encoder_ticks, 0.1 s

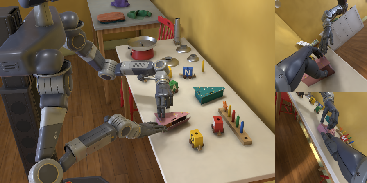R joints 92 48 -117 120 51 -46 -13, 376 -128 9, 12 12 -99, 67 72 17, 28, tips 56 104 75, 27 144 96, 4 150 106, -17 145 97, -40 123 85. L joints 40 40 -65 79 99 -74 -75, 456 14 53, -3 -49 -87, 4 87 -49, 54, tips 15 -12 125, 24 -81 125, 6 -81 126, -10 -41 66, -22 -39 60. Torso joints 503. Base. Camera 354 -1183 876, 0 86 -50, 100 -4 -6
3089,2596,715,3408,2627,1528,1896,28,56,104,75,27,144,96,4,150,106,-17,145,97,-40,123,85,2501,2506,1305,2941,3177,1211,1196,54,15,-12,125,24,-81,125,6,-81,126,-10,-41,66,-22,-39,60,503,0,0,2048

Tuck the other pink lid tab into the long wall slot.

3083,2598,727,3416,2630,1518,1904,28,56,103,75,27,143,96,4,153,102,-17,145,97,-40,123,85,2501,2506,1305,2941,3176,1211,1196,53,15,-12,125,23,-80,125,6,-80,126,-10,-41,66,-21,-39,60,503,0,0,2048
